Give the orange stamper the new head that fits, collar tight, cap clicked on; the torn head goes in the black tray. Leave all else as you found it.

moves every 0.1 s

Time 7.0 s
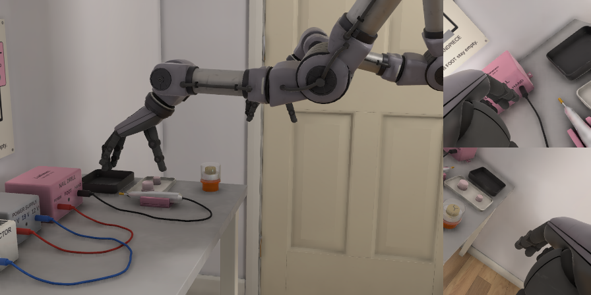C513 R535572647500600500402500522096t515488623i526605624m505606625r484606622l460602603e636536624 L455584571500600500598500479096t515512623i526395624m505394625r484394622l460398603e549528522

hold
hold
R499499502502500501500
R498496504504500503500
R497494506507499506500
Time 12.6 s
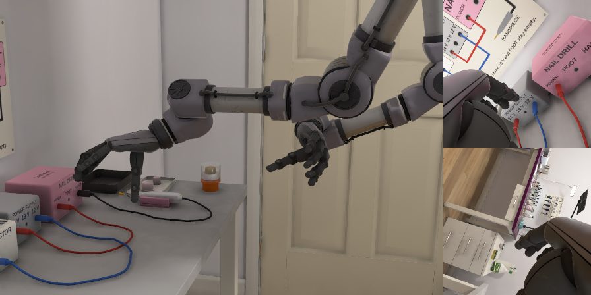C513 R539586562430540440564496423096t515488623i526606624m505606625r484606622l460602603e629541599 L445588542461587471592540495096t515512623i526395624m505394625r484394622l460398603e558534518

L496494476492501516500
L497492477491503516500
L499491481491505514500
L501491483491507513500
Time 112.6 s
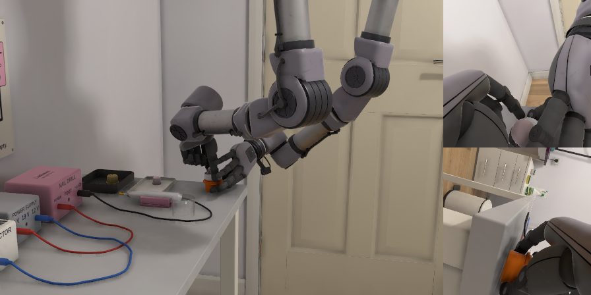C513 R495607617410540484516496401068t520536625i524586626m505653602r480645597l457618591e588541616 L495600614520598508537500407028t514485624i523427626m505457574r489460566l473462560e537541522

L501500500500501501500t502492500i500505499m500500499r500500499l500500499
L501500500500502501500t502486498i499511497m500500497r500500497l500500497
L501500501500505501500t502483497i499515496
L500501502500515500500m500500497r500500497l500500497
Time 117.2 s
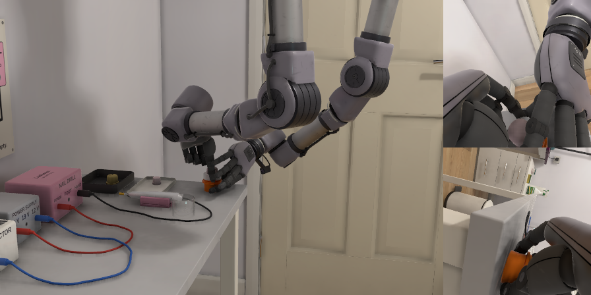C513 R495608617411543485515496401068t519536625i524586626m505653602r480645597l457617592e587541615 L495601614520598503517500401025t514482625i523428626m505457574r489460566l473462560e533542524

Lt501487498i499509498m500500498r500500499l500500498
L500501501t503475494i499520494m500500497r500500497
L500502501500502500500t504469491i498527491m500500497l500500497
L500503501500505500500m500500497r500500497
L500504501500509500500t505467490i498528490m500500497r500500497l500500498
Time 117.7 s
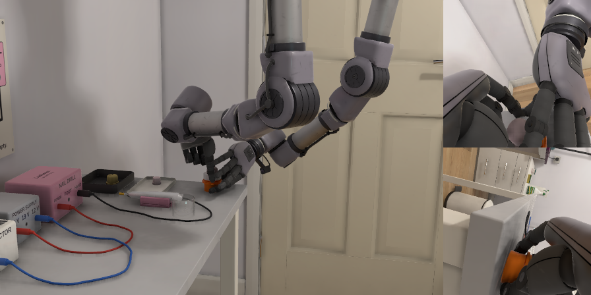C513 R495608617411543485515496401068t519536625i524586626m505653602r480645597l457616592e587541615 L495601614520598502513500401023t514480624i523429625m505457570r489460562l473462557e532542525

L500505501501513500500m500500497l500500498
L500505502500519500500m500500497r500500497l500500498
L500505502500524500500m500500497l500499498
L500504502500523500500m500500497r500499497l500499498
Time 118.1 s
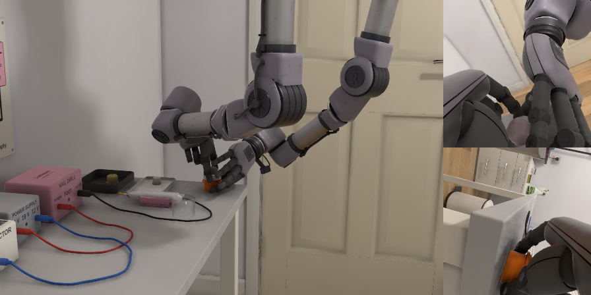C513 R495608617411543485515496401068t519536625i524586626m505653602r480645597l457616592e587541615 L495601614521598497487500401023t514481624i523430625m505457566r489460559l473462554e526542529

L501504501500520500500
L501504501500517500500m500499498l500499498
L501504501500517500500r500499499
L501504502500517500500
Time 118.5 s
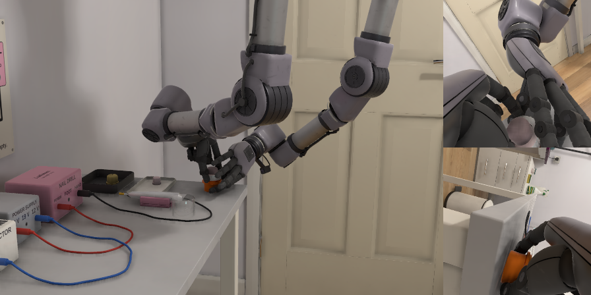C513 R495608617411543485515496401068t519536625i524586626m505653602r480645597l457616592e587541615 L495602615519598493464500407023t514481624i523430625m505456564r488459557l472461552e521543535

L501504502500517500500
L501504501500516500500
L501504501500517500500
L502504501500517500500
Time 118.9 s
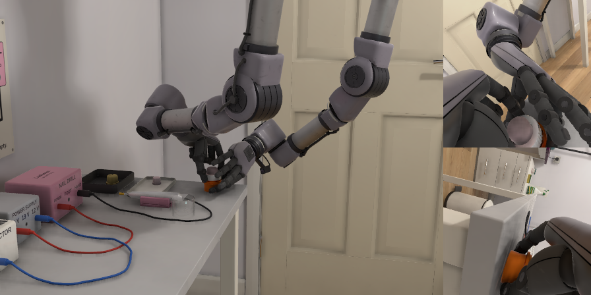C513 R495608617411543485515496401068t519536625i524586626m505653602r480645597l457616592e587541615 L495602615517598488443500418023t514480624i523430625m505456563r488458556l472461551e516542541

L502504501500517500500
L502504501500516500500
L502504501500517500500
L502504501500517500500
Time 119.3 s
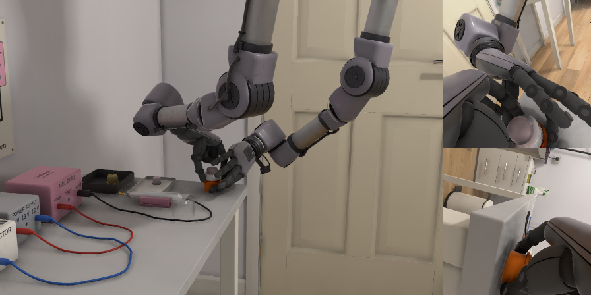C513 R495608617411543485515496401068t519536625i524586626m505653602r480645597l457616592e587541615 L496602615513598484423500437023t515481624i523430625m505456563r488458556l472461551e513541548

L502504501500517500500
L502504500500517500500
L502504500500516500500
L502504500500512500500
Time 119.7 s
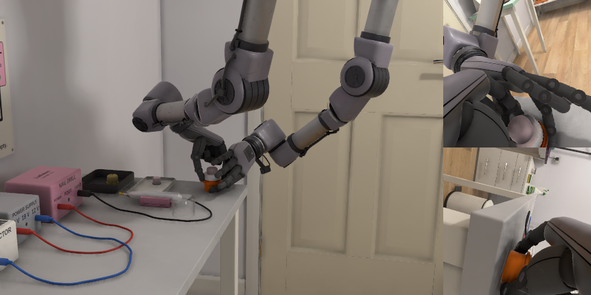C513 R495608617411543485515496401068t519536625i524586626m505653602r480645597l457616592e587541615 L496602615509598482410500457024t517481624i523430625m505456563r488458556l472461551e511540554

L502503500500509500500t501467490m500499499r500499499l500499499
L502503499500507500500
L501504499500506500500
L501504500500506500500
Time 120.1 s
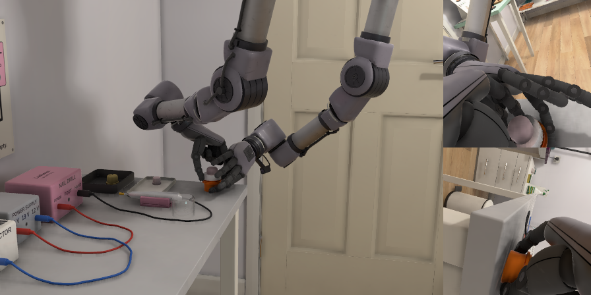C513 R495608617411543485515496401068t519536625i524586626m505653602r480645597l457616592e587541615 L496602615507598481406500466024t516481624i523429625m505455563r488457555l472460551e511539556

L501504500500506500500
R501500500500500500500 L501500500500498500500t500467489
hold
hold
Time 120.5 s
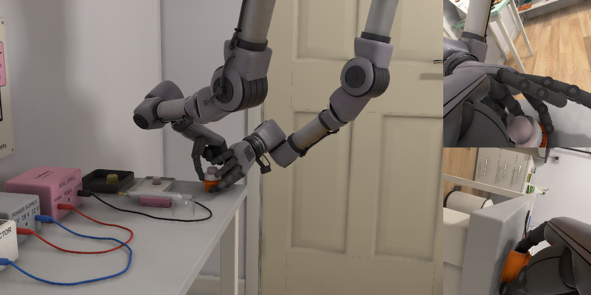C513 R495608617411543485514496401068t520536625i524585626m505653602r480645597l457616592e588542615 L496602615507598480406500466024t514480624i523429625m505455563r488457555l472460550e511539556

L500501500
hold
L500500500500500500500t501483496i499515496
L500499499500499500500t501500500i500501500
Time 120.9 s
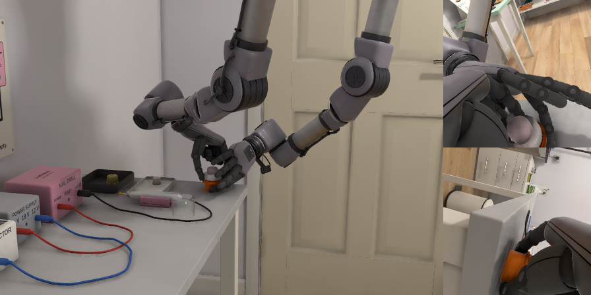C513 R495607617411543486514496401068t520536625i524585626m505653602r480645597l457616592e588542615 L496602615508598481406500465024t514480624i523429625m505455563r488457555l472460550e511539556

L500498499t500501500i500499500
L500497500
R500501500 L500498500t499500500
R501502499500499501500 Lt500501500i500500499
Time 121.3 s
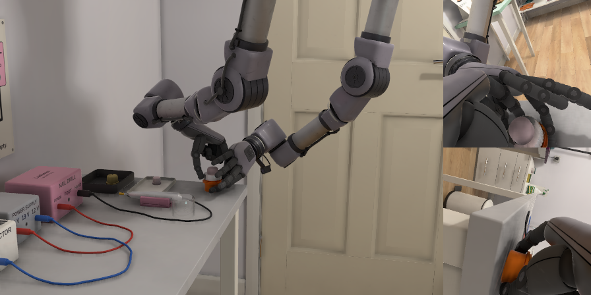C513 R495608617411543485514496401068t520536625i524585626m505653602r480645597l457616592e588541615 L496601615507598481406500465027t513483624i523427625m505455563r488457555l472460550e511539556

R501502498 Lt500505500i500496500m500500501r500500501
Lt501508500i501491500m500501505r500502505l500501504
L500500499500493500500t501509500i501486500m500501506r500501505
R500501499501500500500 L499500499500481500500t501509500i501484500m500500506r500501505l500501504
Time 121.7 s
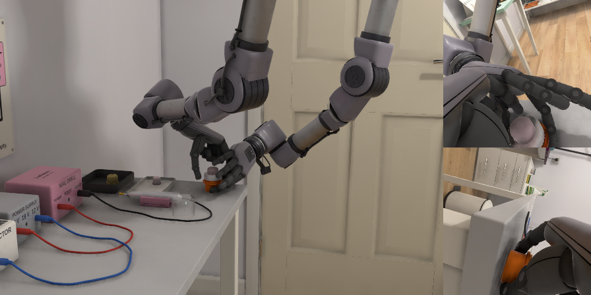C513 R495608617411542484515496401068t520536625i524585626m505653602r480645597l457616592e587541615 L496601615509598481409500458041t514491624i524415625m505456568r488458560l472461554e511539555

L499500499500472500500t501508500i502483499m500500506r500501505l500501504
L498500499500468500500i501492499m500501505r500501505l500501504
R500501499500500500500 L499495499500475500500i500502500l500501504
L499484500i499506501
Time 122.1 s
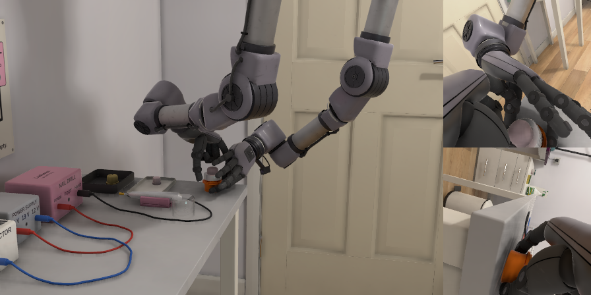C513 R495608617410542484516496401068t520536625i524585626m505653602r480645597l457616592e587541616 L496599614515598485431500427051t515498624i525407625m505456573r489459565l473462559e515542544

L496476499501496501500i500505501m500500501
R501501500 L494476491501499501500
L489483479502500502500
L481492467503500503500i500499500
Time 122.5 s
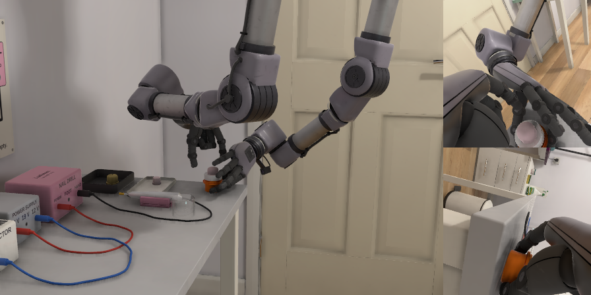C513 R495608617410542484515496401068t520536625i524585626m505653602r480645597l457616592e587541615 L492590609513598488432500426050t515498624i524410626m505456574r489459565l473462560e515542539

L478499457504500504500
L480501453504500505500
L485501452504501505500
L489501451504501504500
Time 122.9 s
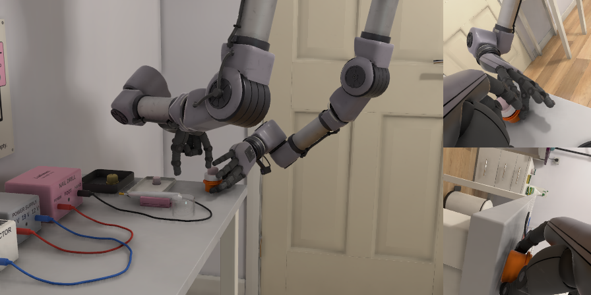C513 R495608617410542484515496401068t520536625i524585626m505653602r480645597l457616592e588541615 L484590589506600494432500427050t515498624i524409626m505456574r489459565l473462560e510539517

L492501450504500504500
L494502452504500504500
L497507462503500504500
L498514478502500502500
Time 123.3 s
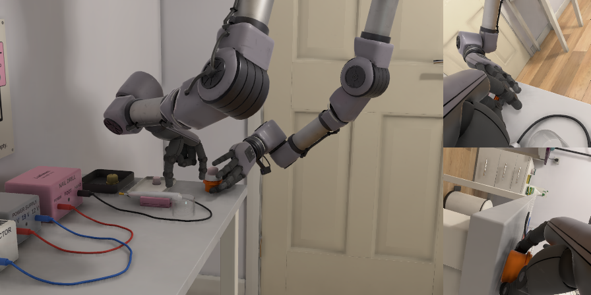C513 R495608616410542484515496401068t520536625i524585626m505653602r480645597l457616592e588541615 L482591572501600499432500427050t515498624i524409626m505456574r489459565l473462560e507530495

L499514490501500501500
L500507497
hold
hold
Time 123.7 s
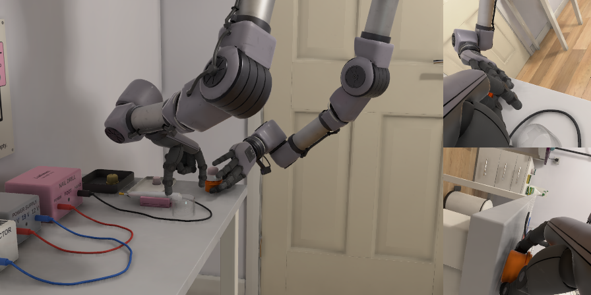C513 R495608617410542484515496401068t520536625i524585626m505653602r480645597l457616592e588541615 L482595570500600500432500427050t515498624i524409626m505456574r489459565l473462560e508529493

hold
hold
hold
L499500500
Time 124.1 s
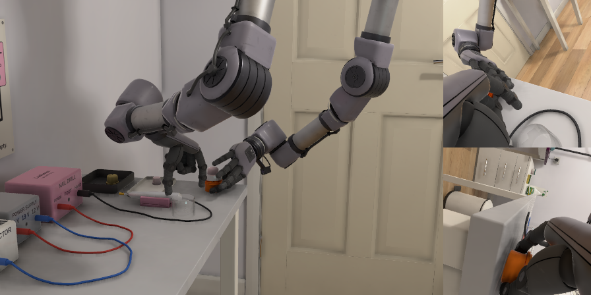C513 R495608617410542484515496401068t520536625i524585626m505653602r480645597l457616592e588541615 L482595570500600500432500427050t515498624i524409626m505456574r489459565l473462560e508530494

hold
L499500500
hold
hold
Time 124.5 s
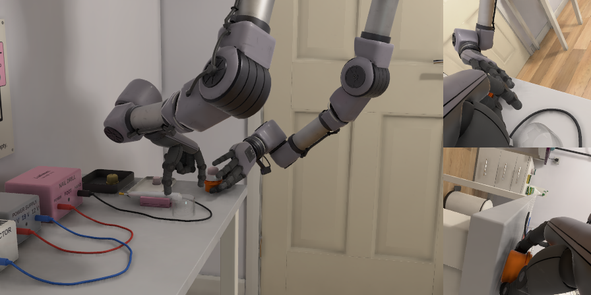C513 R495608617410542484515496401068t520536625i524585626m505653602r480645597l457616592e588541615 L481595570500600500432500427050t515498624i524409626m505456574r489459565l473462560e508530494

L499510499t500498500i500501500
L497518498t500494500i500504500
L498520499t500491500i499508500
L499517500t500490500i499510500
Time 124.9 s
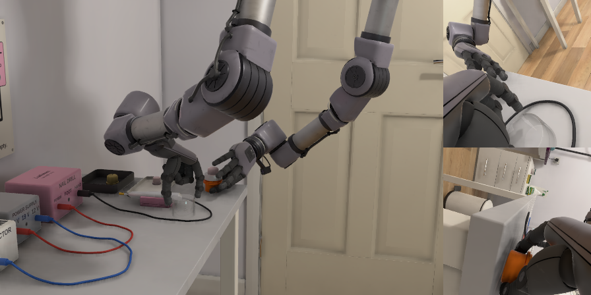C513 R495608617410542484515496401068t520536625i524585626m505653602r480645597l457616592e588541615 L480602570500600500432500427040t515491624i524415626m505456574r489459565l473462560e509531496

L500510500t500489500i499510500
L500503500t500490500i499510500
Lt500492500i500505500
Lt501500500i499505499
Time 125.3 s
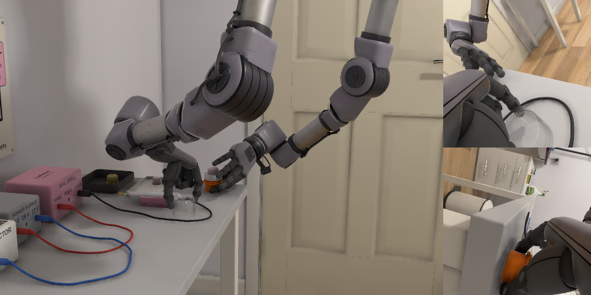C513 R495608617410542484515496401068t520536625i524585626m505653602r480645597l457616592e588541615 L480603570500600500432500427029t515483625i523422626m505456574r489459565l473462560e509532497

Lt501489498i499515497m500500497r500500498l500500498
L500498500t502479495i498524493r500500497
L500488500t502474494i498525493m500500497r500500497l500500497
L500477500t504472493i498527492m500500497r500500497
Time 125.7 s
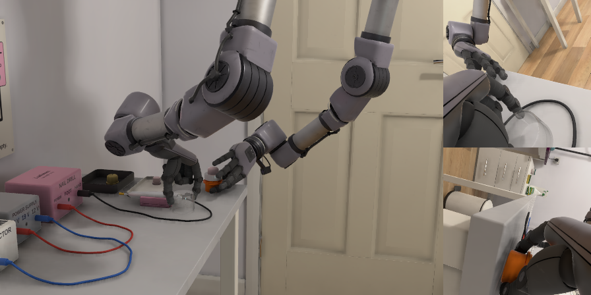C513 R495608617410542484515496401068t520536625i524585626m505653602r480645597l457616592e588541615 L480600570500600500432500427028t513483624i523425625m505456571r489459562l473462557e509531497

L501470503m500500497r500500497l500500498
L502468509m500500497l500500498
L503471520500499500500m500500497r500499497l500500498
L505476531500498500500
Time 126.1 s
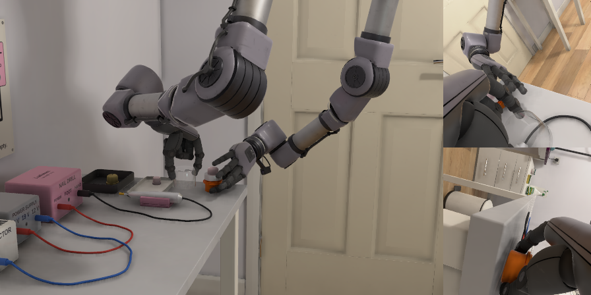C513 R495608617410542484515496401068t520536625i524585626m505653602r480645597l457616592e588541615 L481587576499600500433499426028t513483624i523425625m505456567r488459559l473462554e506530495

R500501500 L508485544500497499500m500500497r500499497l500499498
L510493552500497499500
L514498554500497499500
L518500552500497500500m500499498r500499499l500499498
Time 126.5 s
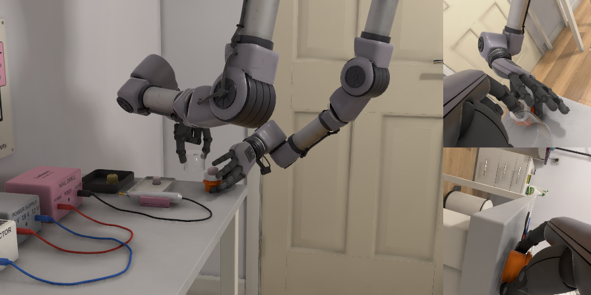C513 R495608617410542484515496401068t520536625i524585626m505653602r480645597l457616592e588541615 L485584595500600500436500423028t513483624i523425625m505456564r488458556l473461553e512539514

L523500547
L525500543501498500500
L520505532501498500500
L512510518
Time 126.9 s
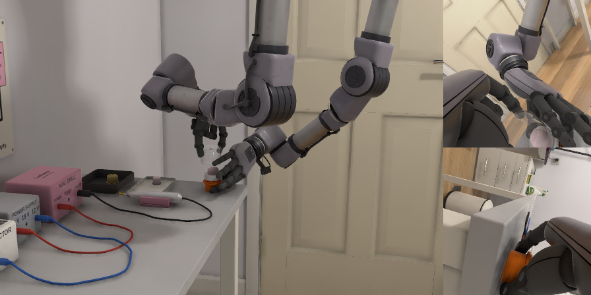C513 R495608617410542485515496401068t520536625i524585626m505653602r480645597l457616592e587541615 L494585613500600500438500421028t513483624i523425625m505455563r488457556l472460551e523543532

L505514507500499500500t506472493l500499500
L501514502
L500509499
hold
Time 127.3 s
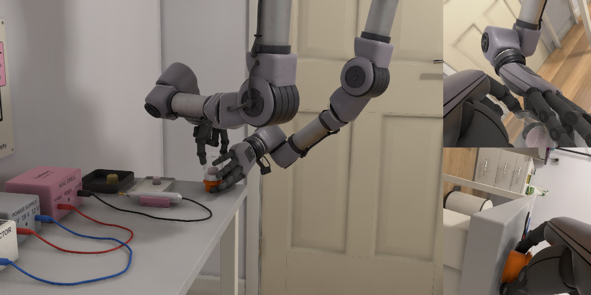C513 R495608617410542484515496401068t520536625i524585626m505653602r480645597l457616592e588541615 L496591615500600500439500421028t514483624i523425625m505455563r488457556l472459551e524543534

hold
hold
L500501499
L500503499
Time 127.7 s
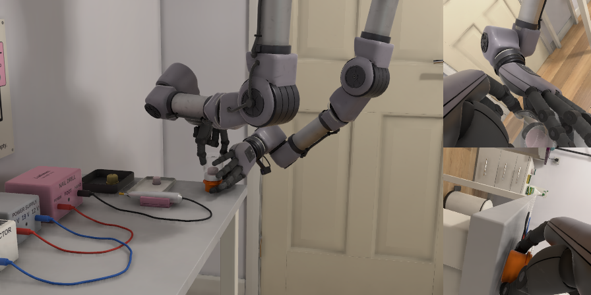C513 R495608617410542484515496401068t520536625i524585626m505653602r480645597l457616592e588541615 L496591615500600500439500421028t514483624i523425625m505455563r488457556l472459551e524543534

L500505499
L500505499
L500505499
L500505500
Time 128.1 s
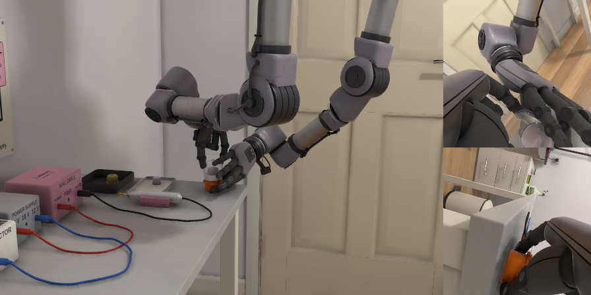C513 R495608617410542484515496401068t520536625i524585626m505653602r480645597l457616592e588541615 L496593614500600500439500421028t514483624i523425625m505455563r488457556l472459551e524543534

L500505500
L500505500
L500505500
L500505500
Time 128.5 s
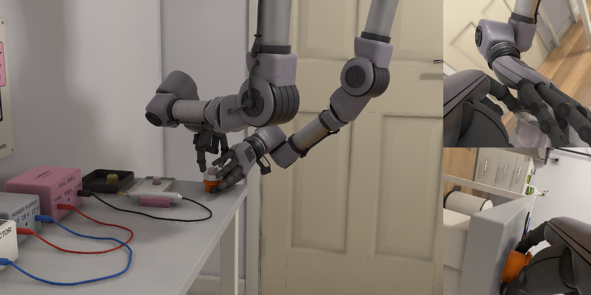C513 R495608617410542484515496401068t520536625i524585626m505653602r480645597l457616592e587541615 L495595614500600500439500421028t514483624i523425625m505455563r488457556l472459551e524543534

L500505500
L500505500
L500505500
L500505500
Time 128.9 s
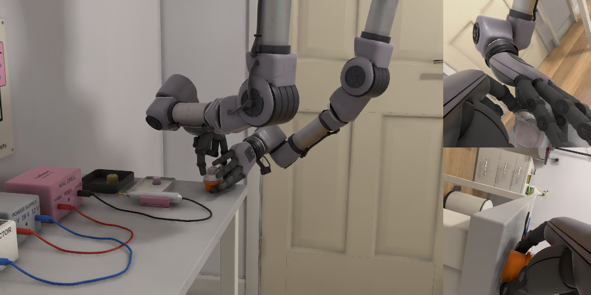C513 R495608617410542484515496401068t520536625i524585626m505653602r480645597l457616592e587541615 L495597614500600500439500421028t514483624i523425625m505455563r488457556l472459551e524543534

L500506500t506473493
L500507499
L501508499
hold
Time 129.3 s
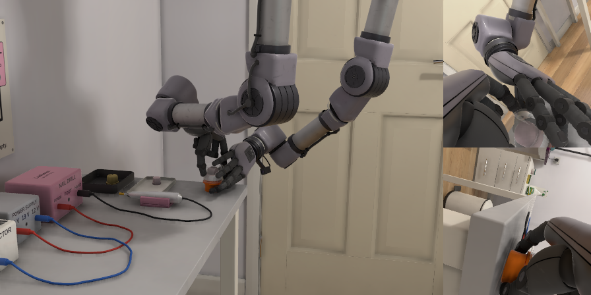C513 R495608617410542484515496401068t520536625i524585626m505653602r480645597l457616592e587541615 L495598615500600500439500421029t516483624i523425625m505455563r488457556l472459551e524543534

R500500500500500500500 L500500499t502473494i498528492
hold
L500501500
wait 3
L500499499
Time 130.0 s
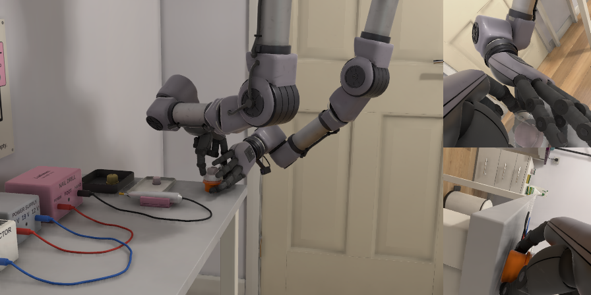C513 R495608617410542484515496401068t520536625i524585626m505653602r480645597l457616592e587541615 L496597614500600500439500421029t514484624i523426625m505455563r488457556l472459551e524543534

L500497499
L499497500
hold
hold
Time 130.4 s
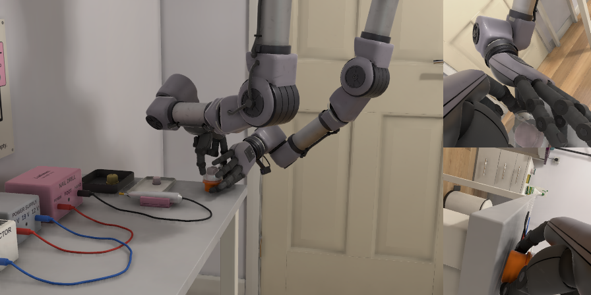C513 R495607617410542484515496401068t520536625i524585626m505653602r480645597l457616592e587541615 L495597614500600500439500421029t514484624i523426625m505455563r488457556l472459551e524543534

R501501500 L500498500t506472494
Rt502515496i499485499l499503497 Lt504479496i498521495
Rt501505499i500495500l500501499 L500501500500499500500t501493499i499507499
Rt501500500i500501500l500499501 L500503500t499500500i500500499
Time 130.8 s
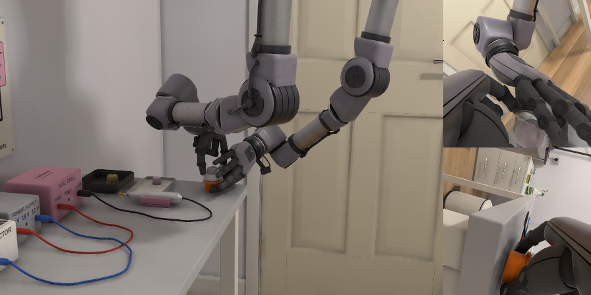C513 R495607616410542484515496401068t519536625i524585626m505653602r480645597l457618591e588541615 L496597614500600500439500421029t515484624i523425626m505455563r488457556l472459551e524543534

Rt500499500 L500502500500499500500t499501500i500499500
Ri500501500l500499501
Lt500501500
Rt499485502i501506500m500488511r501490510l501496504 Lt500503500i500498500
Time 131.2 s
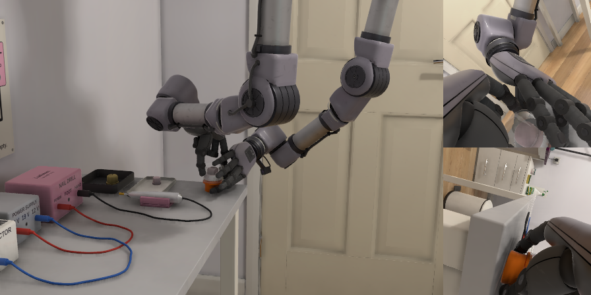C513 R495608617410542484515496401071t519534626i524587626m505653602r480645597l457616592e587541615 L495597614500600500440501420032t514486624i523423626m505455563r488457556l472459551e524543534

Rt497464500i501514499m500472519r502483515l502492507 Lt500506500i500494500m500501503r500501503l500501502
R501500500t497464499i502519498m500473517r502477517 L500499500t501508500i501490500m500501507r500501505l501502505
R509499501t497473497i502517496m500474511r502481511l501494505 L500489500t501509500i501490500m500502507r500501505l501502506
R519498503t499486497i501508497m500483505r502483508l501494504 L500477500t501507500i501492500m500500506r500501505l500502505
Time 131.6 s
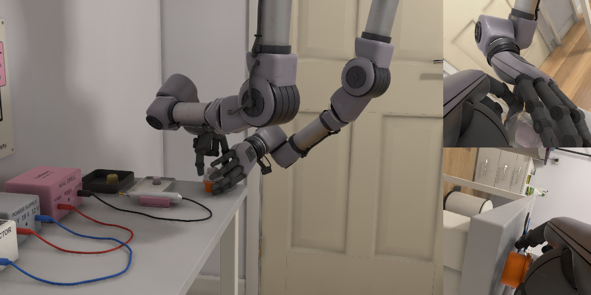C513 R497607617410542484515496401096t516497626i526608624m505621622r483620616l459608599e589542615 L495596614500600500440500420044t514494624i524413626m505457569r488458560l473462556e525543534

R525498504t499492498i500499500m500486503r501487505l501495503 L501468500m500500504r500501505l500501503
R527497504l501497502 L501462500500501500500m500499503r500501504
R528494504i500501500r500496501 L500460500l500500501
R528491504t500498499m500498500 L500462500499501500500m500500501
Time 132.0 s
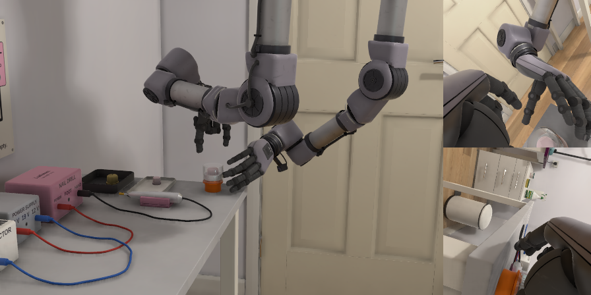C513 R508606619411542485515496401096t515489623i526603625m505608625r484608621l460603603e599543612 L496580614500600501439500420051t515498624i525409626m505456573r489460566l473463559e524543534

R530486505i500502499 L500470500
R531482505t500499500r500499500 L500477501
R525484504 L500489500
R517488502
